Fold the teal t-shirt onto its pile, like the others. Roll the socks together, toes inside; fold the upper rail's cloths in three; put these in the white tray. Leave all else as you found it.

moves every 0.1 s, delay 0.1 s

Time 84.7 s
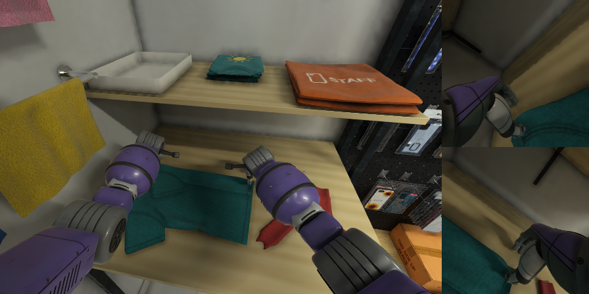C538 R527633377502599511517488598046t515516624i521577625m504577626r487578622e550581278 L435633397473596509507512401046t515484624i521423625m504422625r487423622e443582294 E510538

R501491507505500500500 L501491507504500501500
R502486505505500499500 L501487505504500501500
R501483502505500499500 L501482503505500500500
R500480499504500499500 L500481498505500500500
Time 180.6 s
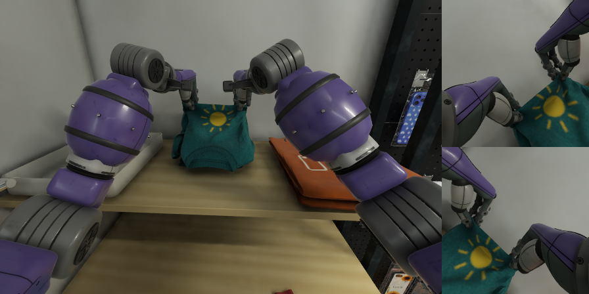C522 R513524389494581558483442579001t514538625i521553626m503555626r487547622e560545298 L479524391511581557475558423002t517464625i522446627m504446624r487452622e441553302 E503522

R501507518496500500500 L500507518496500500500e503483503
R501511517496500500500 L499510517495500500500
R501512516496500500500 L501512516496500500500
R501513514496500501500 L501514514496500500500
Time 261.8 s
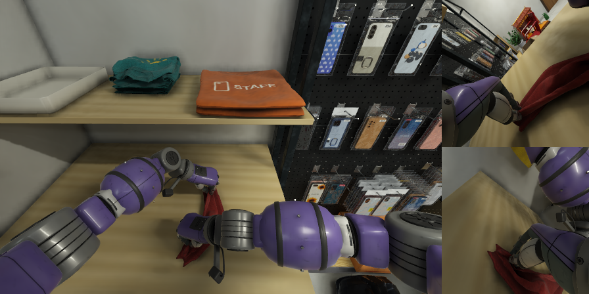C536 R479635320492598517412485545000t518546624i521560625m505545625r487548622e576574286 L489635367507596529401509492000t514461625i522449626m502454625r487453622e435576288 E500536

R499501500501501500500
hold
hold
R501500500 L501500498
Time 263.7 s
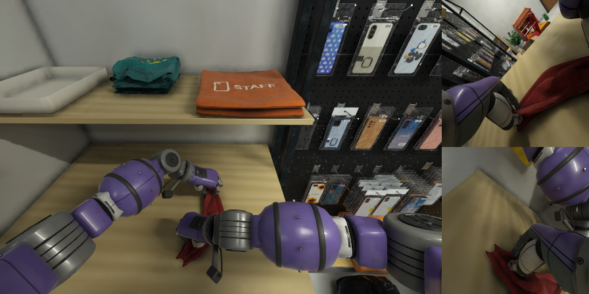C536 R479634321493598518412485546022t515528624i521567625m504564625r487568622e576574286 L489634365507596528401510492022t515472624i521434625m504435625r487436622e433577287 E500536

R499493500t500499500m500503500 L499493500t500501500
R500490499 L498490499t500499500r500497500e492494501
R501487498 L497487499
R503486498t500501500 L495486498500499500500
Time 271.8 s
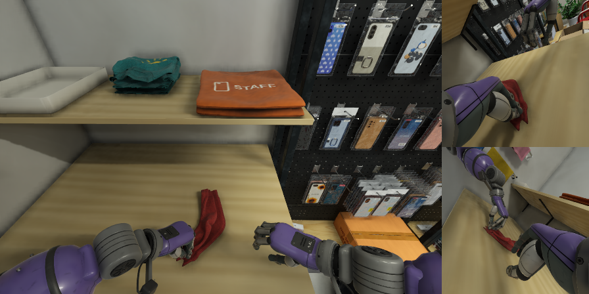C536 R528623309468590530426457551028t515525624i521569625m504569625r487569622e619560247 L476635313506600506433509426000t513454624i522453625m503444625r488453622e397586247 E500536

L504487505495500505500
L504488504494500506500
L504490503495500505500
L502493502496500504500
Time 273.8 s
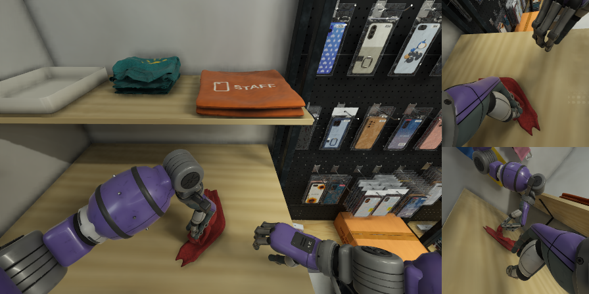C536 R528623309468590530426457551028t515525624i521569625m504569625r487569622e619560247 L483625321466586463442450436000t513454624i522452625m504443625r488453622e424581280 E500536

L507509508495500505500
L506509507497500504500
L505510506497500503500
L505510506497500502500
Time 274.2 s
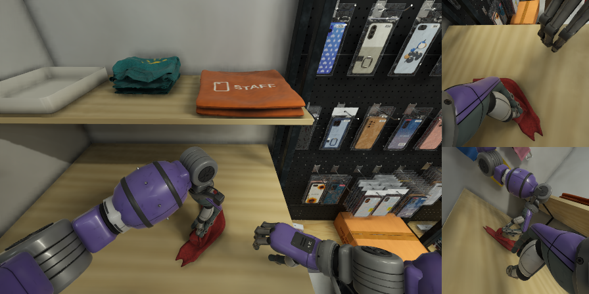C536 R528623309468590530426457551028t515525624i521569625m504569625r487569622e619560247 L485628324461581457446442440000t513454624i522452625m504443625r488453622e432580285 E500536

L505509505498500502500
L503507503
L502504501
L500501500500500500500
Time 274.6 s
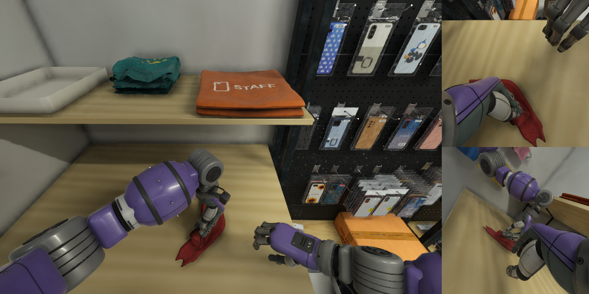C536 R528623309468590530426457551028t515525624i521569625m504569625r487569622e619560247 L487631326459579455447439441000t513454624i522452625m504443625r488453622e437580286 E500536

L500500500
hold
Lt506473486
L500499500503500497500t504483491i498508496m500505497r499495500
L500497500506500494500t503503499i499494500m500497499r500490500
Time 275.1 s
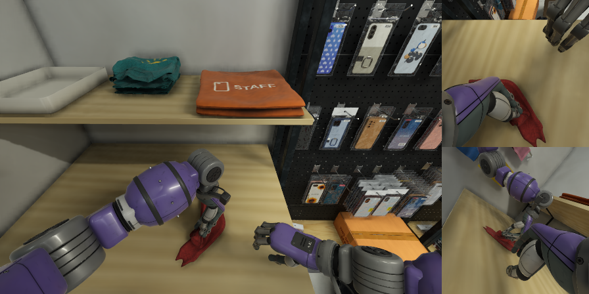C536 R528623309468590530426457551028t515525624i521569625m504569625r487569622e619560247 L487631326459579455447439441000t513454624i522452625m504443625r488453622e437580286 E500536

L499496500508500492500t502519501i499485500m500491500r499478502
L499495500509500491500t502520502i501484501m500490501r500485501
L499495499510500491500t501516501i500487500r500492499
L499494499510500491500t500506500r501498498
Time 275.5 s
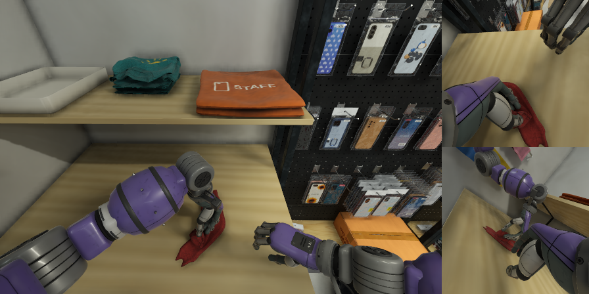C536 R528623309468590530426457551028t515525624i521569625m504569625r487569622e619560247 L487630327469588465441453434020t515471625i522437626m504434625r487434623e431582283 E500536

L499494499508500492500t500501500i499498500
L499493498506500494500r500499500
L498490497506500495500
L496488496508500493500
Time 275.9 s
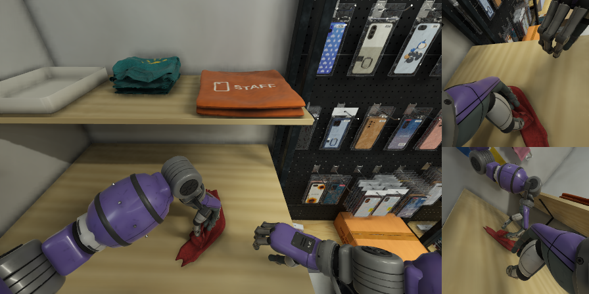C536 R528623309468590530426457551028t515525624i521569625m504569625r487569622e619560247 L487627326478595476436467430026t515474625i521433626m504433626r488433621e423584278 E500536

L492490492509500491500
L488493487510500491500
L485497482510500491500
L483501479510500491500e464499465
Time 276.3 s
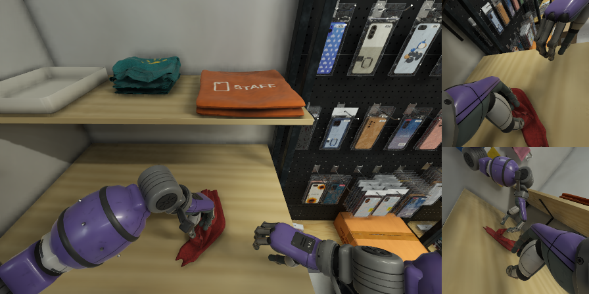C536 R528623309468590530426457551028t515525624i521569625m504569625r487569622e619560247 L484623323490599489434485427026t515474625i521433626m504433626r487433621e414585270 E500536

L483507480508500492500
L485510483506500494500
L488513486504500496500
L490515489
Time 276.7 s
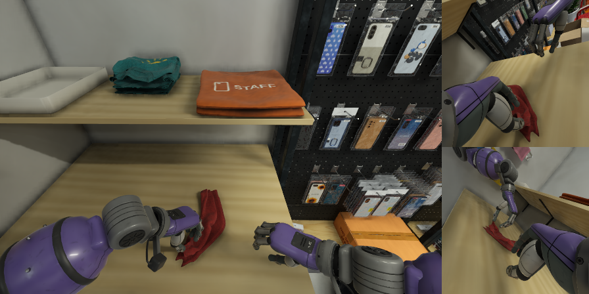C536 R528623309468590530426457551028t515525624i521569625m504569625r487569622e619560247 L477627315501600501433501426026t515474625i521433626m504433626r487433621e399585254 E500536

L493513492501500499500
L495510495
L497505497
L499502499
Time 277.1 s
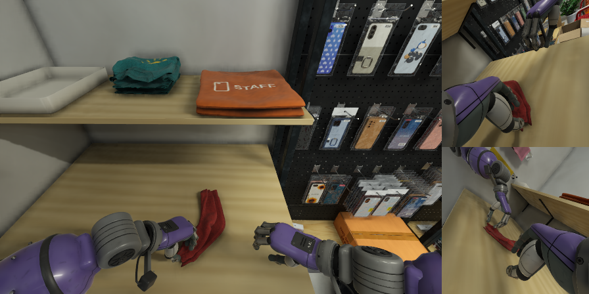C536 R528623309468590530426457551028t515525624i521569625m504569625r487569622e619560247 L475631312502600502433503426026t515474625i521433626m504433626r487433621e397584250 E500536

hold
hold
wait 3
Re500505495
Re499508493
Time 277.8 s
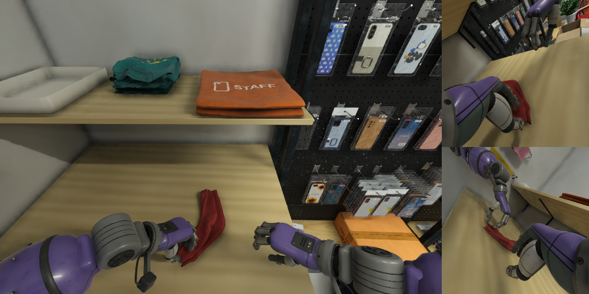C536 R528623309468590530426457551028t515525624i521569625m504569625r487569622e619560246 L475631312502600502433503426026t515474625i521433626m504433626r487433621e397584250 E500536

Re499509492
Re498510492
Re498511491
Re498511490
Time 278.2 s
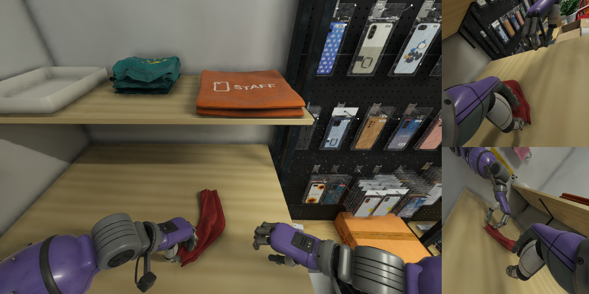C536 R528623309468590530426457551028t515525624i521569625m504569625r487569622e618563243 L475631312502600502433503426026t515474625i521433626m504433626r487433621e397584250 E500536

Re497513489
Re496514488
Re495516487
Re496512490
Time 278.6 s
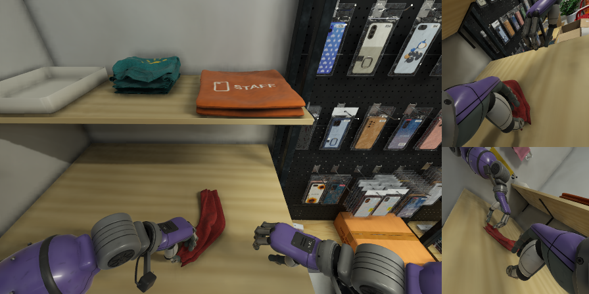C536 R528623309468590530426457551028t515525624i521569625m504569625r487569622e617568239 L475631312502600502433503426026t515474625i521433626m504433626r487433621e397584250 E500536

hold
hold
hold
R498500505500498499500 L501500501t500503500i500497500m500497500r500497500
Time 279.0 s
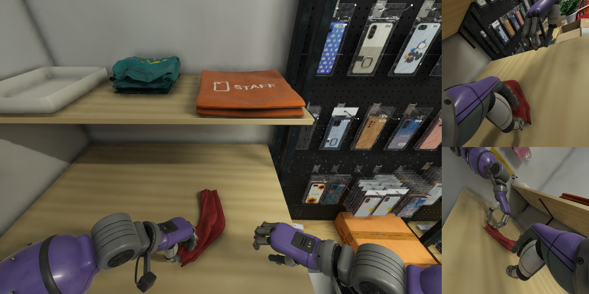C536 R528623309468590530426457551028t515525624i521569625m504569625r487569622e616571237 L475631312502600502433503426026t515474625i521433626m504433626r487433621e397584250 E500536

R496500511501495497500 L501499502t500508500i500491500m500491500r500491500
R495500519501493495500 L502498504500501500500t500514500i500486500m500486500r500488500
R493500524502491494500 L503498505t500517500i500483500m500485500r500487500
R492500526502490493500 L504497505t500518500i500483500m500483500r500485500
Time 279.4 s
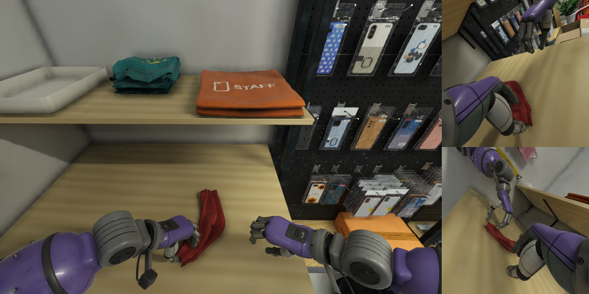C536 R526623314470591528420460544028t515525624i521569625m504569625r487569622e615570243 L476631313502600502432503426047t515484625i521422626m504422626r487422622e397585251 E500536

R492500526502490493500 L504497505500501500500t500518500i500483500m500483500r500483500
R492500525502490493500 L504497505t500517499i500484499m500482499r500483500
R492500526502490493500 L504498505499501500500t500512498i500491499
R492500525502490493500 L503498506t500506499i500495499r500492500
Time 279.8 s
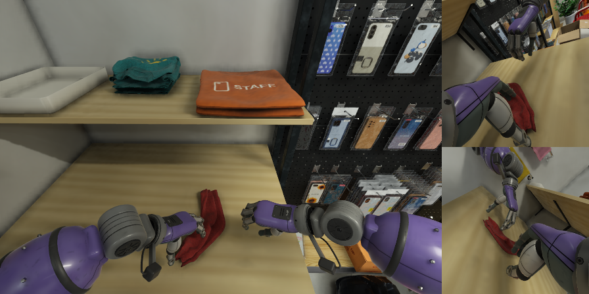C536 R523623325475593527411467531028t515525624i521569625m504569625r487569622e610570256 L477629315502600502432502427092t515507624i521400626m504400625r487402622e399585253 E500536

R491500526503490493500 L504498506500501500500i500497499r500495500
R490501525503490493500 L505499506t500501500i500498500
R488501524502491493500 L505499506500501500500
R486501522502491493500 L505499507500501501500
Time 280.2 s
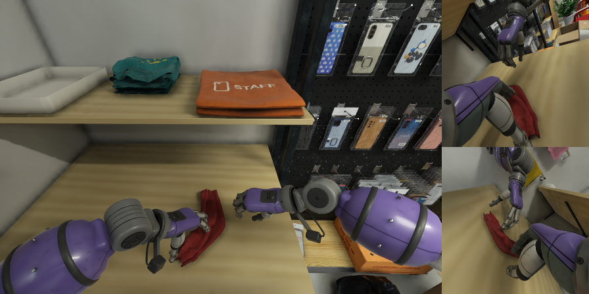C536 R519624335481594527404476516028t515525624i521569625m504569625r487569622e602572266 L479629318502600501431502428096t515510624i521396625m504396625r487395622e401585255 E500536

R483502521502492494500 L505499507500502501500
R481503520501493495500 L506500507
R480504519501493495500 L506500507500501500500
R481503518501493495500 L506501507500501500500
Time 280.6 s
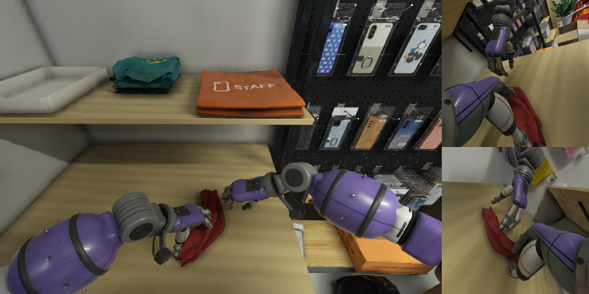C536 R512624344485595527401484504028t515525624i521569625m504569625r487569622e592573276 L481629321501600501429501429096t515511624i521396625m504396625r487395622e404586259 E500536

R481503518502493495500 L506501507
R480503518502493495500 L506501507500501500500
R480504518501492495500 L505501507500502500500
R481504518501492495500 L505501506
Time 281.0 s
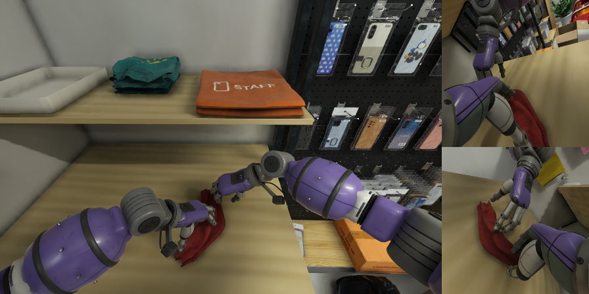C536 R504626352489596527401491493028t515525624i521569625m504569625r487569622e579573285 L484629324500600501428501431096t515511624i521396625m504396625r487395622e406587261 E500536

R480504518502493495500 L505501506500501500500
R480505517502494496500 L506502507
R481507515501496497500 L506503507500501500500
R485508512500498498500 L504504505
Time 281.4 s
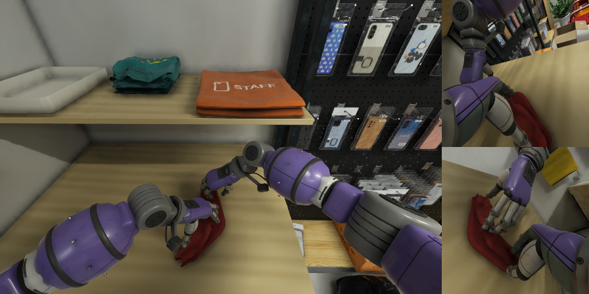C536 R496628359492596528401497483028t515525624i521569625m504569625r487569622e564570292 L486630326500600501427501432096t515511624i521396625m504396625r487395622e409587264 E500536

R489507507 L502503502
R494504503 L500502500
R498501501501500500500
hold
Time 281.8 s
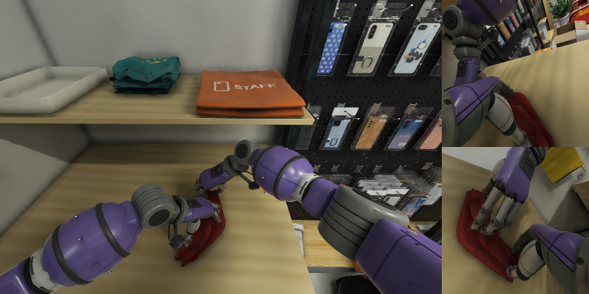C536 R492631362493596528402498482028t515525624i521569625m504569625r487569622e554570294 L487631327500600501427501432096t515511624i521396625m504396625r487395622e410587264 E500536

hold
R500502500 L500502500
R500504500 L500504500
R500506500 L500507500
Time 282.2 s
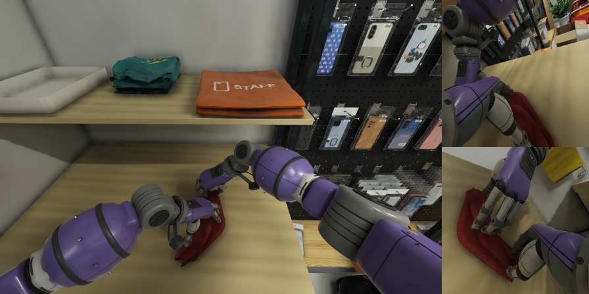C536 R492631362493596528402498482028t515525624i521569625m504569625r487569622e554570294 L487632327500600501427501432096t515511624i521396625m504396625r487395622e410588264 E500536

R500507500 L500508500
R500508500 L500509500
R500509500 L500509500
R500509500 L500509500
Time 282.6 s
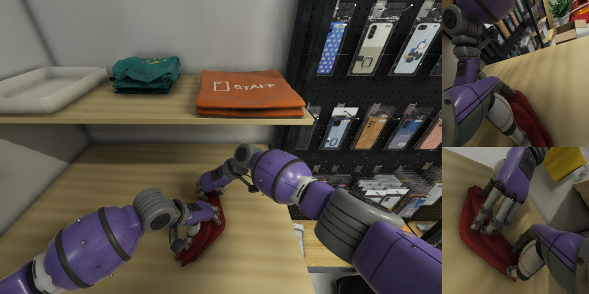C536 R492634362493596528402498482028t515525624i521569625m504569625r487569622e553571293 L487635327500600501427501432096t515511624i521396625m504396625r487395622e411588264 E500536

R500508500 L500508500
R500507500 L500507500
R499505500 L500505500
L500504499
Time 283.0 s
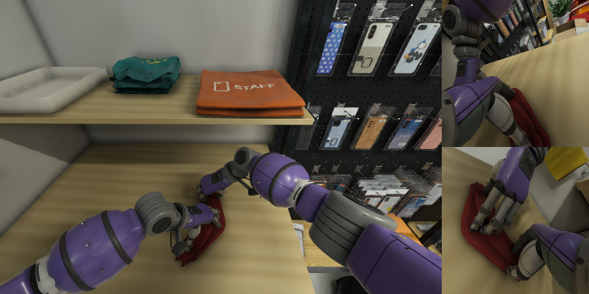C536 R492637362493596528402498482028t515525624i521568625m504569625r487569622e551572293 L487638327501600501427501432096t515511623i521396625m504396625r487395622e412589263 E500536

Lm500499501
hold
L499503500m501499501
R502503499 L499503499
R503502496500501499500i501502501 L499503496499501500500t501499500
R504502491500503499500 L499504491499503500500
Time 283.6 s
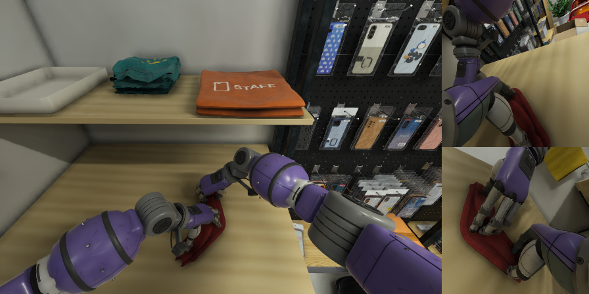C536 R491637362493596528402498482027t515525624i521567625m504569625r487569622e550572293 L487638327501600501427501432096t515511623i521396625m504396626r487395622e412590263 E500536

R506503485500505499500e530505493 L499504485499506500500
R508503480500507500500 L499503481499507500500
R509503478499508500500 L499503479499508500500
R509503477499507500500 L498503480500508500500t502500501m501502500
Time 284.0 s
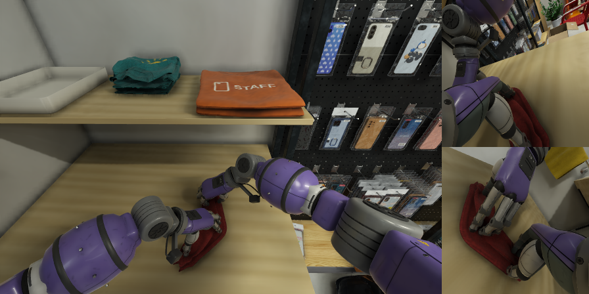C536 R494637356495595529401498489028t515525624i521568626m504569625r487569622e561574291 L487638323501600501422501437096t514510623i521396625m504394625r487395622e409589261 E500536

R509503477499507499500 L499503479500508500500
R508503479499507499500i501501500 L499503481499507501500t503499500m501503500
R505503486 L499503487m500502500
hold
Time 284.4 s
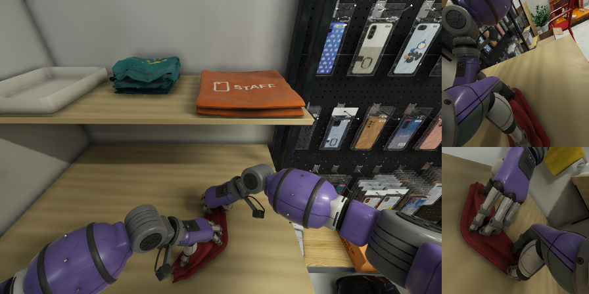C536 R497637348498596529400498500028t515525624i521569626m504569625r487569622e573575286 L486638315500600501416501446096t514511623i521396625m504395625r487395622e406588259 E500536

R501503498
hold
R502503497500501500500 L500503498499501500500t501500501
R504503490500503500500 L499503492499503500500m500503501
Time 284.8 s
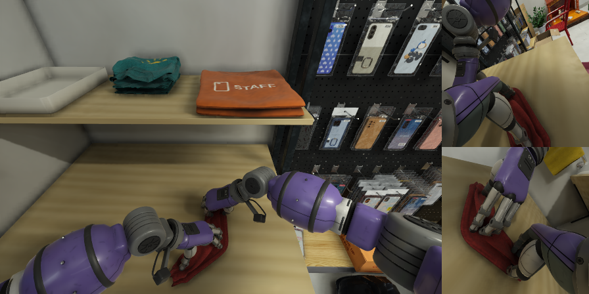C536 R497637346498596529400498501028t515525624i521569625m504569625r487569622e574575286 L486638314500600501415501447096t516510623i521396625m504395625r487395622e405588258 E500536

R506503483500505499500 L499503485499506500500
R508503478500507499500i500499500 L499503481500507500500
R508503477499507499500 L499503480500507500500m501502501
R508502477499507500500 L499503480499507500500
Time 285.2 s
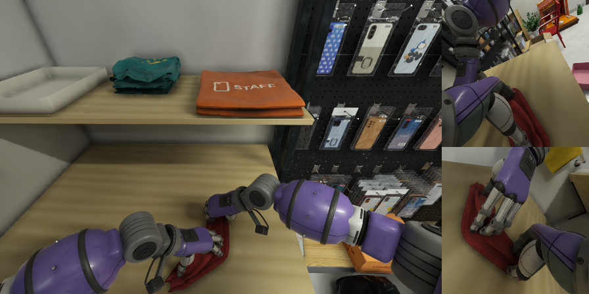C536 R500637340500596529400498509028t515525624i521569625m504569625r487569622e580576282 L486638308501600501411501454096t515511623i521396625m504396625r487395622e403587257 E500536

R508502478500507500500 L499503481499507500500
R508503478500507499500 L499504481499507500500
R508503477499507499500e513504487 L500503481499507500500
R508502477499507499500 L500503481499507501500
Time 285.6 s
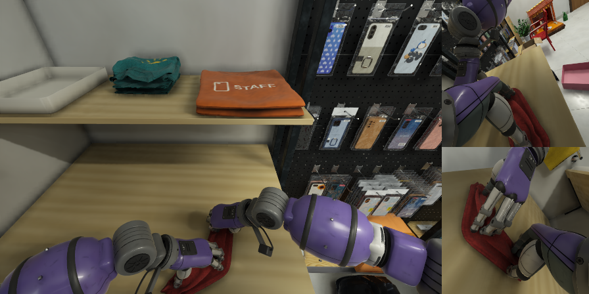C536 R503637331503596529402498519028t515525624i521568625m504569625r487569622e586579276 L486638301501600501407501463096t515511623i521396625m504396625r487395622e400586254 E500536

R508502477500507499500 L499504481499507501500t502498501
R507503477500507500500 L499504480499507500500m501501501
R507502478499507500500 L499504481499507500500
R507502478499507499500 L499504481499507501500m501501500
